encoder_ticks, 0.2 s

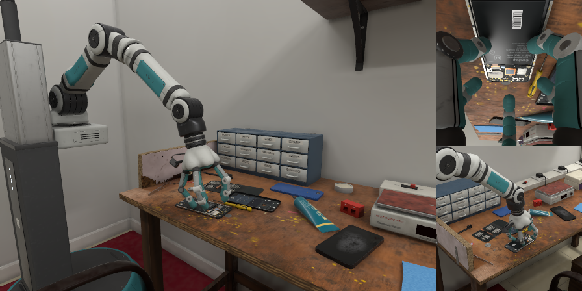R joints 83 52 77 0 34 -38, 152 -706 32, 4 -28 -96, 70 -67 23, 78, tips 0 -47 147, 44 -15 147, 28 38 147, -28 38 146, -45 -14 146. Torso joints 598. Camera -324 -1149 296, 75 64 -17, 65 -76 -1
2988,2635,2929,2050,2439,1618,78,0,-47,147,44,-15,147,28,38,147,-28,38,146,-45,-14,146,598

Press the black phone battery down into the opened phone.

2990,2623,2940,2056,2436,1612,83,0,-53,147,49,-20,147,29,40,147,-29,39,146,-47,-15,146,598
